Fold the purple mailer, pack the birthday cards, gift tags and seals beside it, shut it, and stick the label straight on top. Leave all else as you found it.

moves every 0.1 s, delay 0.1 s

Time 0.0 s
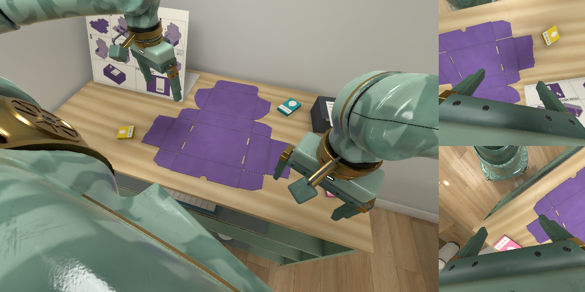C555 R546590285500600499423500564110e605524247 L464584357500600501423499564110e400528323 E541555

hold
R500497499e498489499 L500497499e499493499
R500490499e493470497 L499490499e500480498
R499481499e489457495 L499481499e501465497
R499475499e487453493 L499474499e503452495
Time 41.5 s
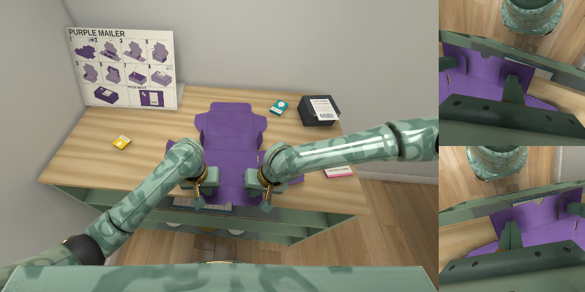C555 R532644306483599500401483503000e604557299 L492643308517599500402517503000e434610258 E500555

R522455499500500491500 L479454501500500509500e477478538
R522457498499500491500 L478457500500500509500e462463552
R515472499499500494500 L483473501500500506500e471470538
L492490500499500503500e489487516
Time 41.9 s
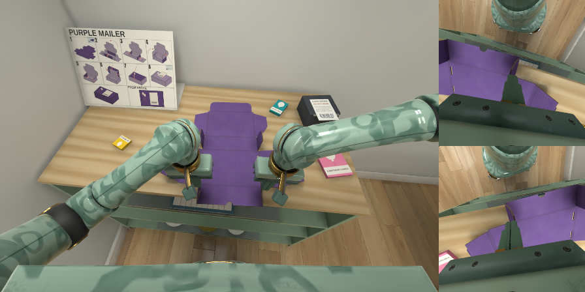C555 R540630306493600500400493503000e608544299 L485629309507600501400507503000e423600274 E500555

R502498499500500499500
hold
hold
R493499499503493499540 L503499508501508499540e500495507
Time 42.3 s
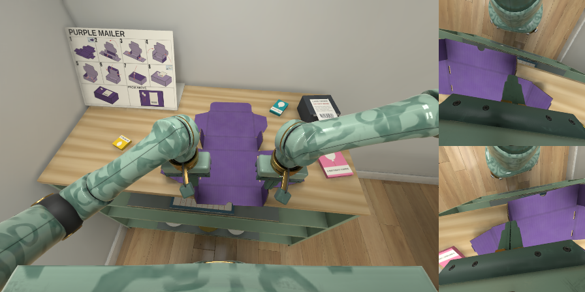C555 R540630305494600500400494503000e608544299 L485628308507600500400507503000e423599275 E500555

R487499499506486499540 L507499515502516499540e504494510
R484500498508482498540 L507499519502519499540
R484500497508482498522 L507499519502519498540
R484499497507483498500 L507498518503518498534
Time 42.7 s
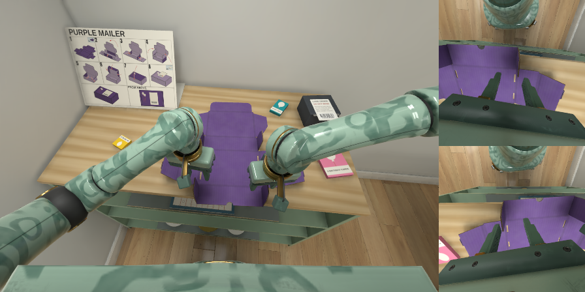C555 R533630305495599510403497476060e601545303 L488628317509600500405508532080e426597279 E500555

R484499497507483499500 L507498518503518499500
R484500497508482499500 L507499518503519499500e515501503
R485500498508482498500 L507499519503519499500e515501502
R485499498507483498500 L507499518503519499500e514499504
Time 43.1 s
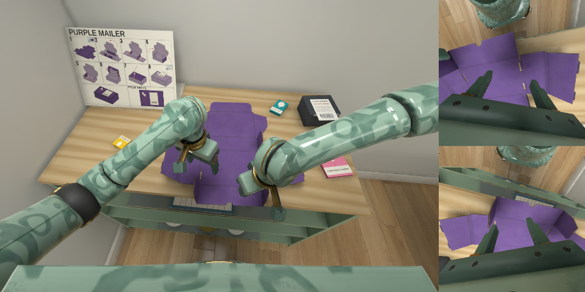C555 R527630304493598519411503454060e595546306 L491628324510599501416508554080e432597280 E500555

R484499498507483498500 L507499518503519498500e513498505
R484500497507483499500 L507499519503519498500e513497506
R484500497508482499500 L507499518503519499500e513496507
R485501498508482498500 L507499518503519499500
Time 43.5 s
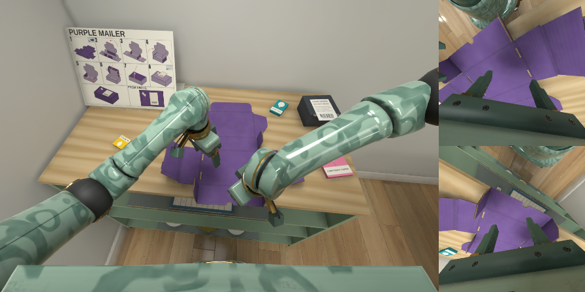C555 R520630303489596527426511433060e588547308 L494628332512599501435507576080e438596283 E500555

R485502498507483498500 L507499518503519499500
R485504498507483499500 L507501518503518498500
R486506498508483499500 L505503518503518499500
R486507498508482498500 L505505518503519499500
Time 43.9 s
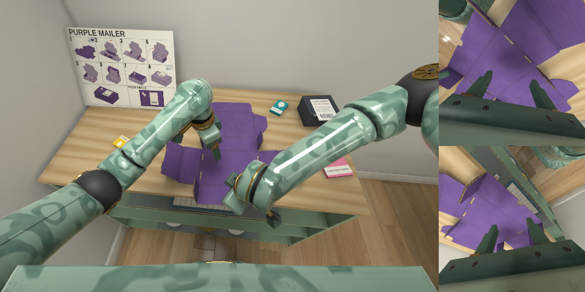C555 R514632302484593534446521418060e582550309 L496628340514599501458505591080e442593287 E500555

R487509498507482498500 L504508517503519499500
R489510499507483499500 L503510516503519498500
R490511499508483499500 L502512515503519498500
R491512499508483498500 L501513514503519499500
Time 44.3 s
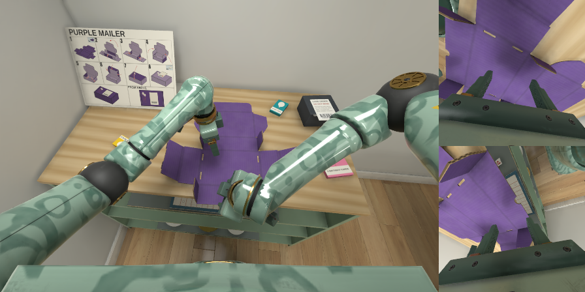C555 R509636302476589539470531410060e578554309 L498633347517599500486502599080e446590290 E500555

R491512499507482498500 L501514513503518499500
R490512500507482499500e499512497 L500514513502511499500
R491512500507484499500e506519494 L500513512
R495507500505490499500e506515494 L500508508
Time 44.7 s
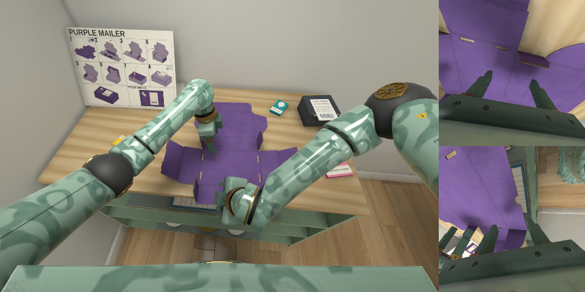C555 R504642302468585541496542409060e578559308 L498639353517598499503501600080e449587292 E500555

hold
hold
L500500499
R501502500 L500502500
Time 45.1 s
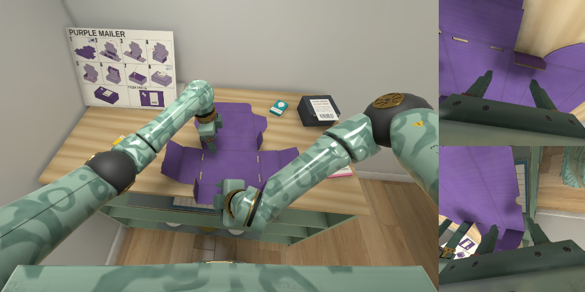C555 R504642302467585541497543410060e579561307 L498640354517598499502500600080e450586293 E500555

R501513503 L500514500
R501522507e507521491 L499525501500499500500
R500520507e508520491 L498524501
R501513506 L499516501
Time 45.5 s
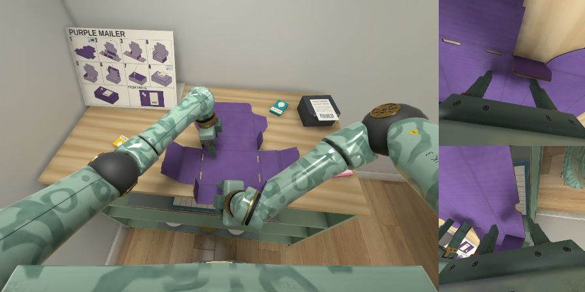C555 R504650305467585541497543410060e580567305 L497648354518598499501500600079e451587292 E500555

R500505506500499501500 L500507500
R500501507
R501495507497500500500
R501491504494500500500
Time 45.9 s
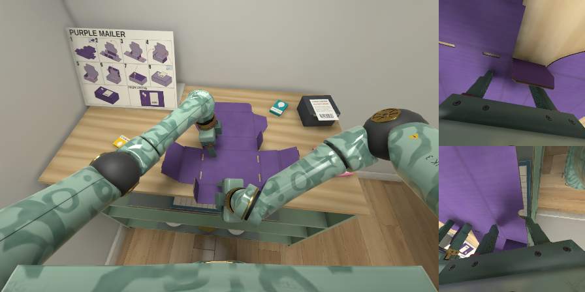C555 R505650307467585540498541409060e581566305 L498648355517598500502500600079e452586293 E500555

R500487504492500500500
R500485506491500500500
R500484510491500500500
R501485513491500500500
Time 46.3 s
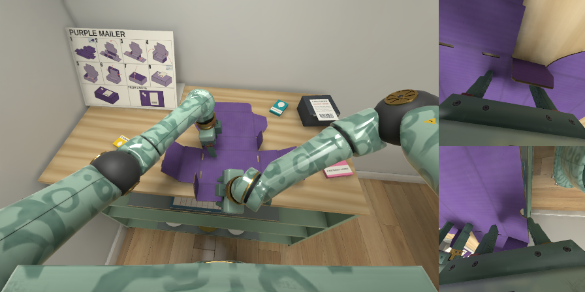C555 R505644308466591525498526404062e582556308 L497648355517598499502501600079e452586293 E500555

R501486517490500500500
R501488521490501500500
R500490523491501500500e497477504
R500493523491501500500e499487502
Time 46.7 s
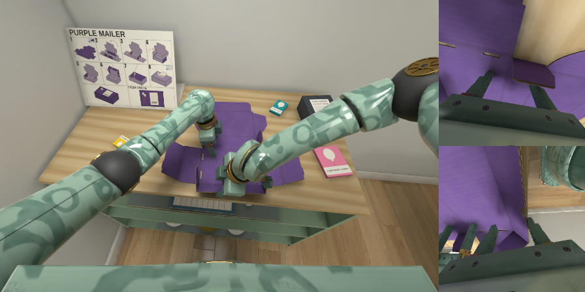C555 R505639314466593512498513401061e581545311 L498648355517598500502500600080e452586293 E500555

R501496523491501501500e501496500
R501500521492500501500e503505499
R503510513495500500500
R505520506
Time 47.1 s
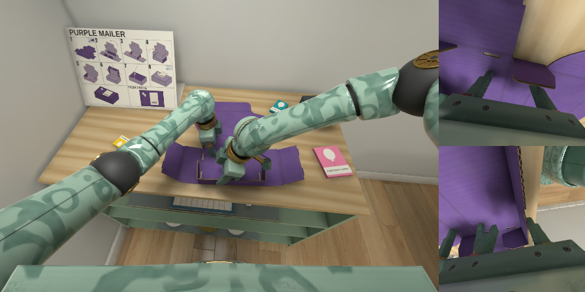C555 R505641321466594501498500400061e581546310 L498648355518598500502500600080e452586293 E500555

R504523502
R502521501
R500516501
R500512501 L500503498
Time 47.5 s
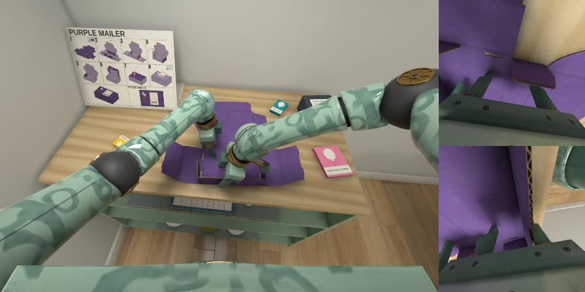C555 R506648321466594501498501400061e580552310 L498648355518598500502500600080e452586293 E500555

R500507501 L499488500500500503500
L499470502500500505500
R500504500 L499457505500500506500
L496458506499500506500
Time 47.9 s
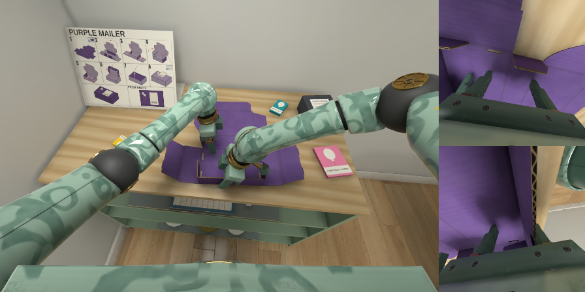C555 R506649322466594503497502400060e580553310 L497637356512599500502499600080e452584295 E500555

L484469507500500506500
L473483508500500506500
L472508505500500506500
L479525503500500505500
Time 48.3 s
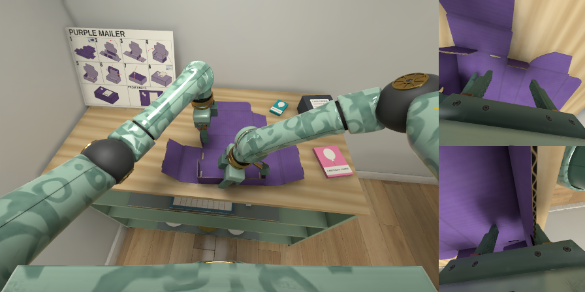C555 R506649322466594503497502400060e580553309 L488631358503600500502500600080e449581297 E500555

L489522501500500503500
hold
L500501500
hold
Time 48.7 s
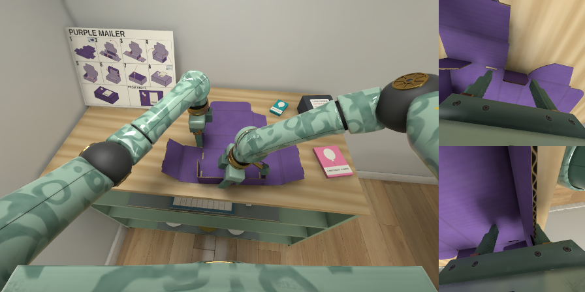C555 R506649322466594503497502400060e580553309 L485636358500600500502500600080e448582296 E500555

hold
hold
hold
L500501501
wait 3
L501508506500499500485
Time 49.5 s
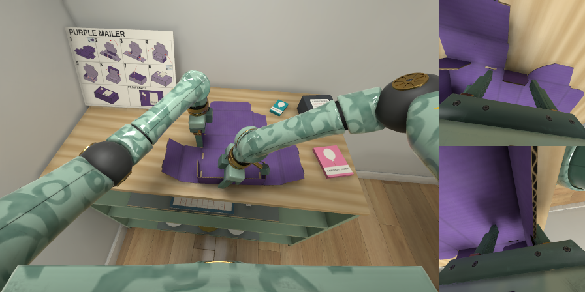C555 R506649322466594503497502400060e580553309 L485636359500600500502500600080e448582296 E500555

L502515511
L501513505
L500507496
L499500491
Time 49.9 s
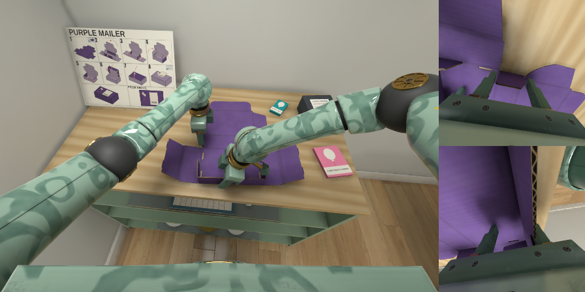C555 R506649322466594503497502400060e580553309 L486641360500600500501500600065e450581297 E500555

L500493491
L500490488
L500489485
L499489482
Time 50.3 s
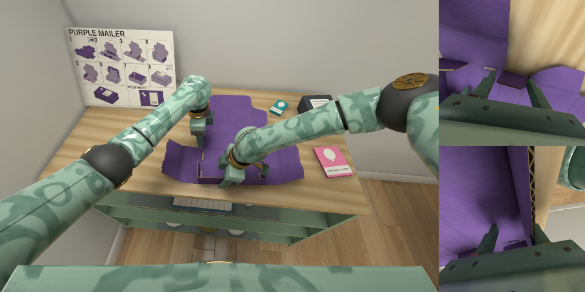C555 R506649322466594503498502400060e580553309 L486637357500600502501498600066e447585294 E500555

L499491480
L500493478
L500495477
L500499475
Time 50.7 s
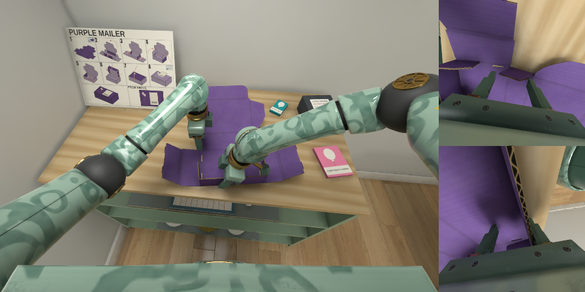C555 R506649322466594503498502400060e580553309 L486632348500600503501497600066e442590290 E500555

L499502475
L499505476
L499509477
L500511481496500500500
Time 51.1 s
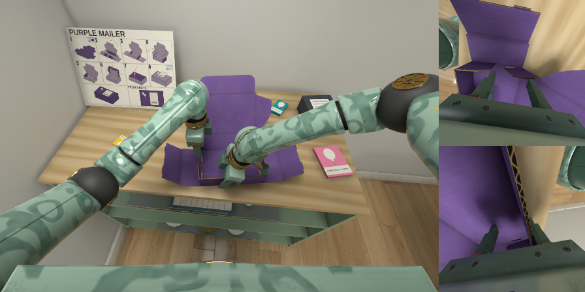C555 R506649322466594503498502400060e580553310 L486632341500600503501497600065e438594286 E500555

L500512485
L499511491
R500503499498500500500
R501498498
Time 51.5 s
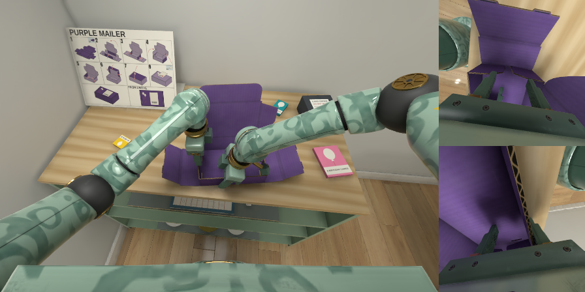C555 R506649322466594503497502400061e580553310 L486633336500600502501498600064e437596285 E500555

R504491496
R508477496
R511466497
R513462498
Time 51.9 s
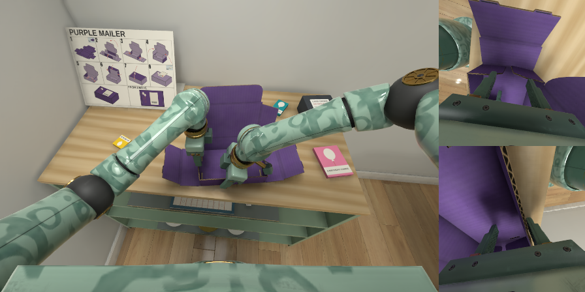C555 R509641320466594502497501400060e585546310 L486633336500600502501498600064e437595285 E500555

R515464499499501500500
R521469500497508499500
R528477502496514498500e523475491
R535486504495518498500e528485487
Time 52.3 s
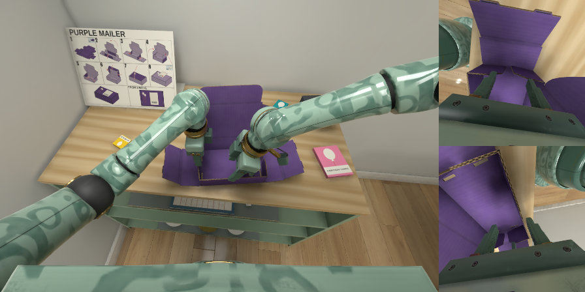C555 R517628320466594503489499401060e595535307 L486633336500600502501498600064e437595285 E500555

R538494506495519498500e531499484
R540499506495518498500e532502482
R540500506495518498500e529498482
R540499507495518498500e529501480
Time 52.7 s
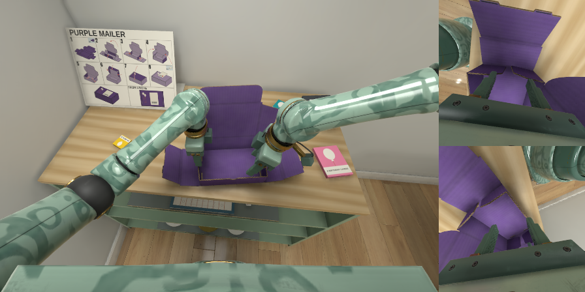C555 R533626322470595505463493407060e609535300 L486633336500600502501498600064e437596285 E500555

R540498507495518498500e527504479
R540499507495519497500e525501479
R540499506495519497500
R539499506495518498500e521501479
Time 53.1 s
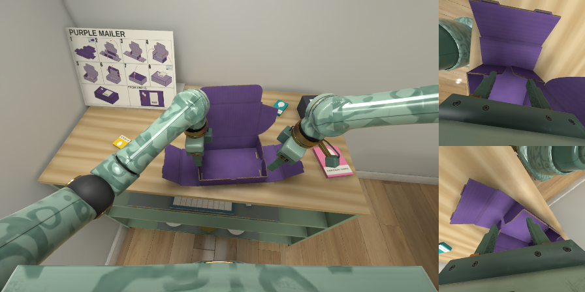C555 R553624325475597506436488424060e620535291 L486633336500600502501498600064e437595285 E500555

R540499507495518498500e520504478
R540499507495518498500
R540499507495518497500
R540500506495518497500
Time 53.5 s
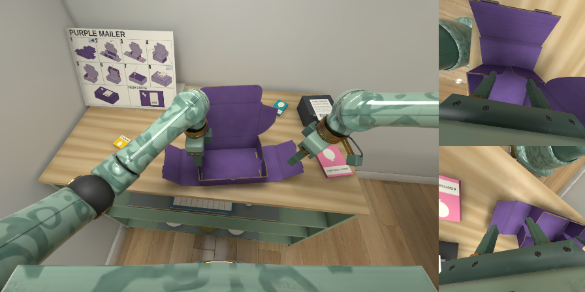C555 R568624327479598505419486443060e627536282 L486633336500600502501498600064e437595285 E500555

R538503507496519498500
R531515507496519498500e505508493
R521527507495518498500e498515503
R509535507495518498500
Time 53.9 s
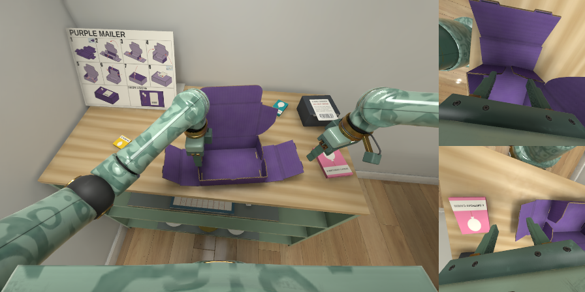C555 R582628329483599504406485468060e629539279 L486633336500600502501498600064e437595285 E500555

R502539506496518498500
R499540505496518498500
R499538504496517498500
R499523503497511498500
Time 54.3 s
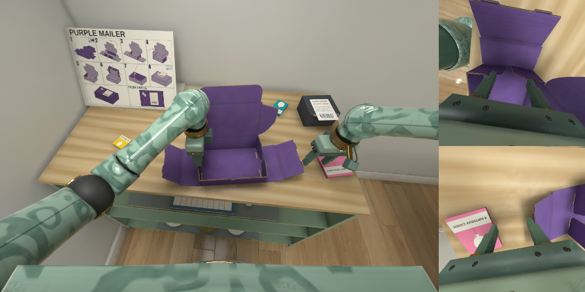C555 R584646332487599501401488498060e623547286 L486633336500600502501498600064e437595284 E500555

R500508502499504499500
R500501501
hold
hold
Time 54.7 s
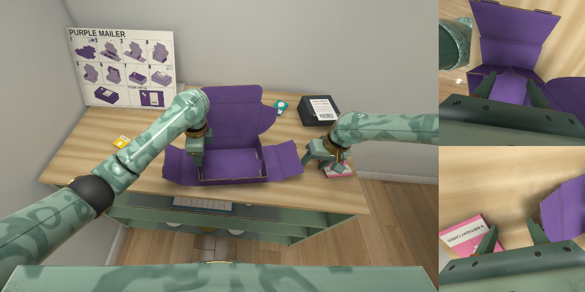C555 R584648332488599500401488502060e622548287 L486633336500600502501498600064e437595285 E500555

hold
R500500502
hold
R500501502
hold
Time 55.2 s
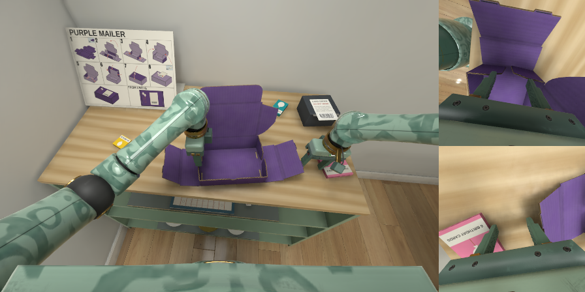C555 R584648332488599500401488502060e622548287 L486633336500600502501498600064e437595285 E500555

hold
R499500501
R497500507500497500488 L499508499498500500487
R494501518500492500500
R489500520500491503500
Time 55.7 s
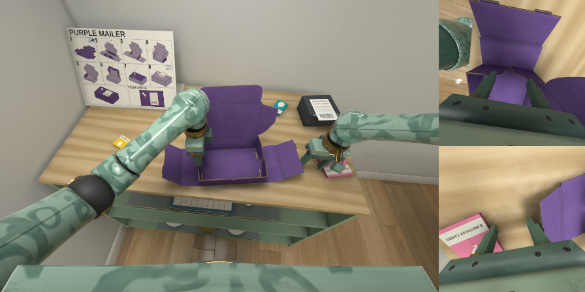C555 R583648334488599500401488499048e620549289 L486634335500600501501499600051e437596284 E500555

R482496511500495507500
R478494501499499510500
R476493498499500512500
R475495499499500513500
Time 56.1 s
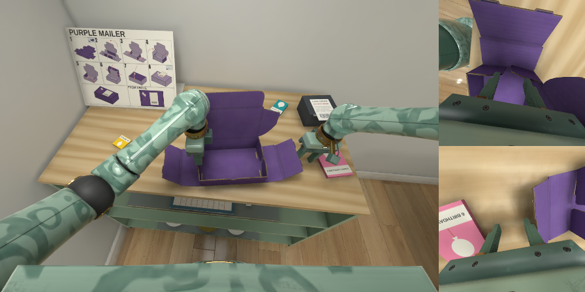C555 R575647338477597498403477492048e619551290 L486634335500600501501499600051e437596284 E500555

R476498499499500513500
R477495499499500513500e501506497
R479487499499500513500e503502496
R478483499499500514500e504502495
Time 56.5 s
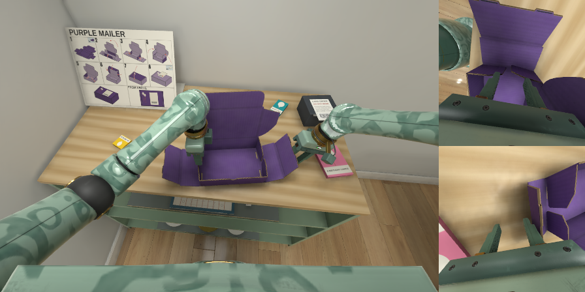C555 R565644337459591497409459493048e619553288 L486634335500600501500499600051e437595284 E500555

R476485499499500515500
R471487498499500512500
R468488498
R466491498
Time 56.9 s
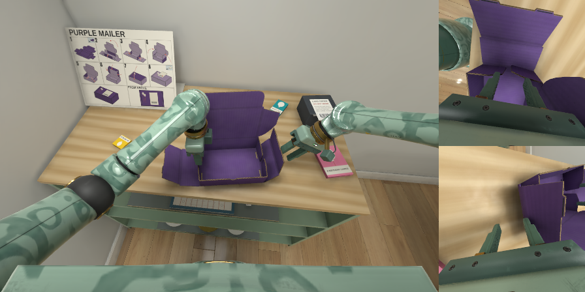C555 R553637336443582496418443494048e619555288 L486634335500600501500499600051e437595284 E500555

R467494498
R470497498500500498500
R473499499501500495500
R476502501503501491500e480485520
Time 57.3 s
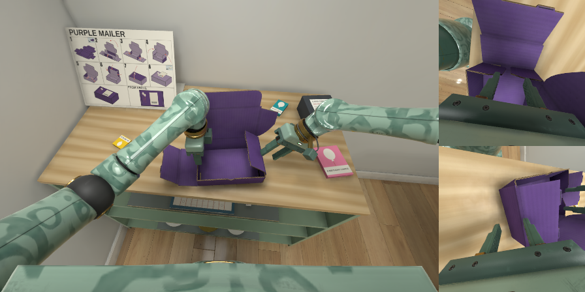C555 R540635335446584496416446494047e614553293 L486634335500600501500499600051e437595284 E500555

R483505506507503487500
R489509509510505485500
R494513510512505485500
R498518509512504485500e480499513
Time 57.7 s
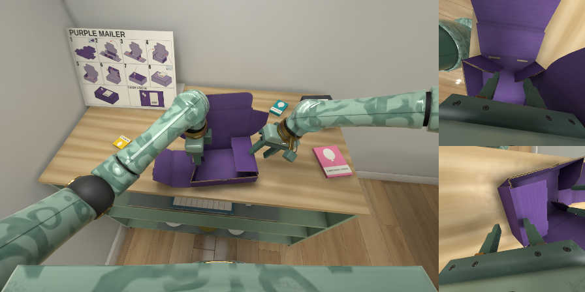C555 R536636338460591508408461493049e605544302 L485634336499600501500499600051e437596284 E500555

R502523507512504483500e483511509
R505528508513505482500e481516509
R499502504499500500500 L499502504 B500500500
R499503504494499504500 L499503505499500500500
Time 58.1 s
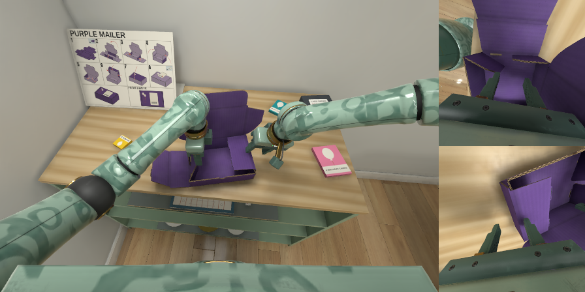C555 R535634339471593521404472491048e605543303 L486635336500600500501500600051e438596285 E500555

L500501503
hold
hold
hold
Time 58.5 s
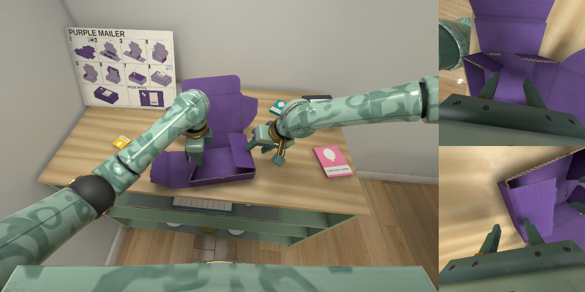C555 R534634340469593521405470492048e604542302 L486634335500600500501500600051e438595284 E500555

L495488498501495500517
L487477496501490500500e480490506
L476484492500488500500e467489504
L470496489500489500500
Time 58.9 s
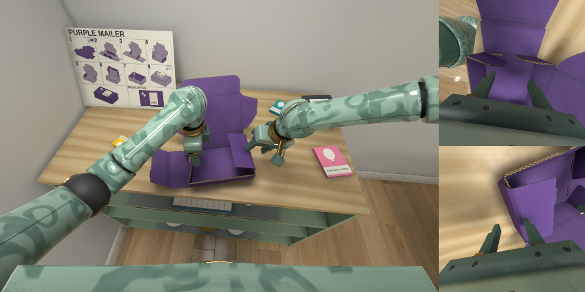C555 R534634340469593520405470492049e604542302 L482629334500600501491499600068e430593285 E500555

L479502491499493500500
hold
L500500500
L500500500500500500500
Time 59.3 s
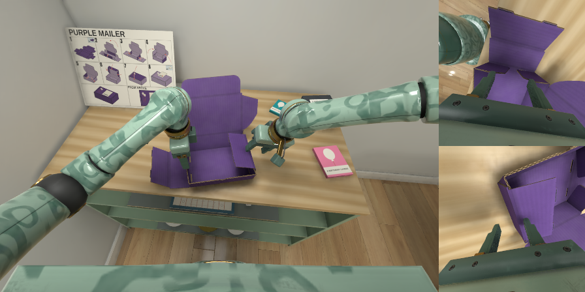C555 R534634339469593520405470492049e604542302 L475629331500600500483500599068e424593284 E500555

hold
hold
L499503503500500500530
L498507505
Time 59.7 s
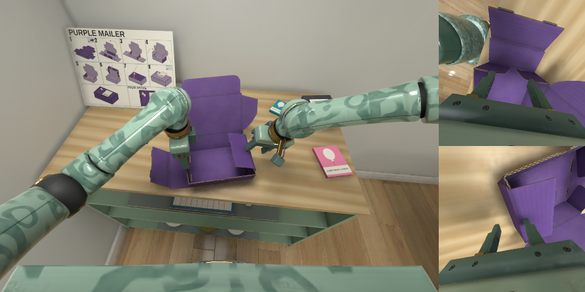C555 R534634340469593520405470492049e604542302 L475629332500600500483500599085e424593283 E500555

L498510503
L499511501
L500510499
L500511499
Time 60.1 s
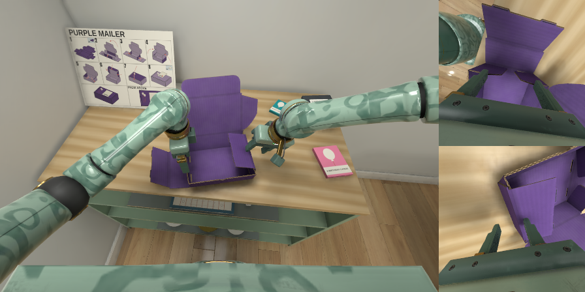C555 R534634340469593521405470492049e604542302 L475632333500600502483498598098e425594283 E500555

hold
hold
L499513497497500500465
L500516495
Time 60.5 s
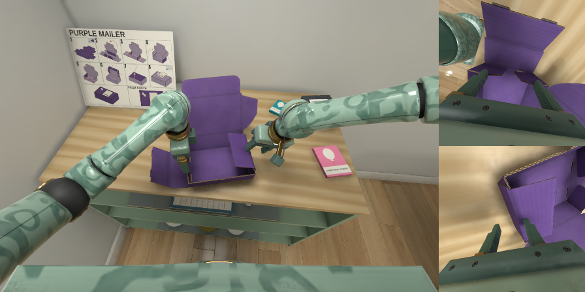C555 R534634340469593521405470492049e604542302 L475632333500600503483497598095e425595282 E500555

L500514496
hold
L500510498
hold
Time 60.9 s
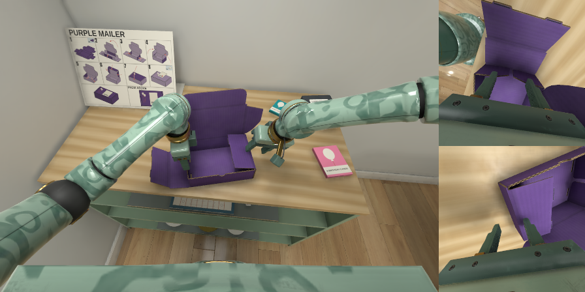C555 R534634340470593521405471492048e604542302 L475634332500600501483499599061e425595281 E500555

hold
R499504500495496500500
R497504501491492502500
R495503503490491504500
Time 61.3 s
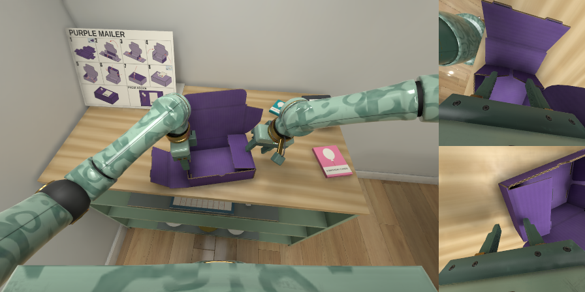C555 R534634340467593513406468489048e603542303 L475634332500600501483499599061e425595282 E500555

R492503504491492505500
R488505501491494507500
R485509498493496508500
R486511500499499503500
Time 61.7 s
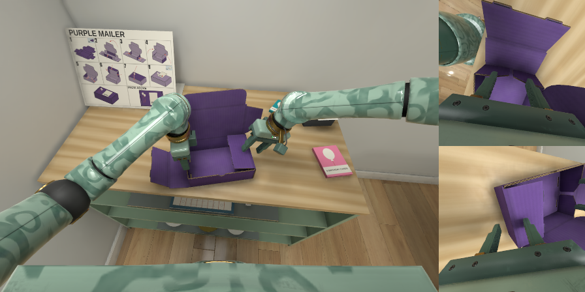C555 R528636339456590497411456485048e601549303 L475634332500600501483499599061e425595281 E500555

R489510503505502496500
R493510507509504491500 L499510498499500500500
R496512510512504487500
R499512509513504486500e480494509
